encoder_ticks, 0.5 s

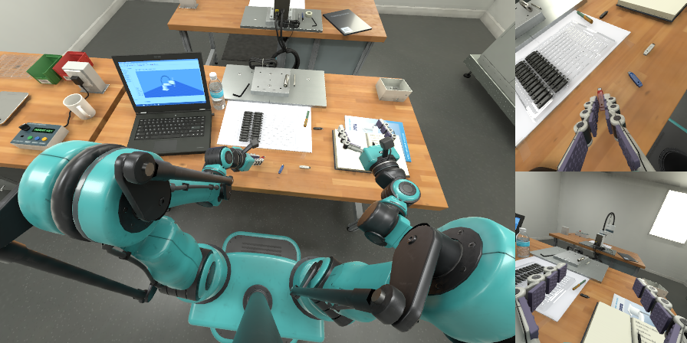R joints 34 2 150 84 48 90, 507 -275 1008, 97 24 -7, 24 -97 6, 116. L joints -5 11 156 25 58 139, 459 51 810, 50 -40 -77, -62 -78 0, 11. Torso joints 11. Camera 37 6 1499, 47 5 -88, 11 -99 0
2439,2074,3756,3009,2596,3074,116,1994,2173,3822,2332,2704,3628,11,11

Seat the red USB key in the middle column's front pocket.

2439,2075,3756,3009,2596,3075,116,2004,2199,3697,2338,2790,3495,7,11
